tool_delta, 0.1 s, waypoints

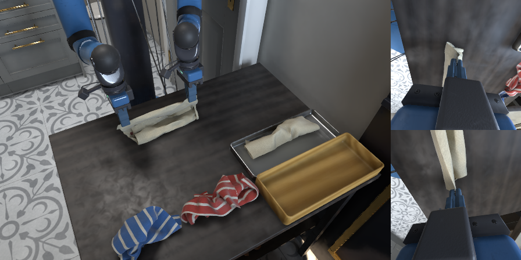R -229 703 644, 6 99 -11, 46 -13 -88, 2. L -18 703 754, 5 99 -11, 46 -12 -88, 2. Base. Camera 790, 0 76 65, 100 1 0

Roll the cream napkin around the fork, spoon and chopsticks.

R500524513504500500502 L500525513504500500502 B500500500
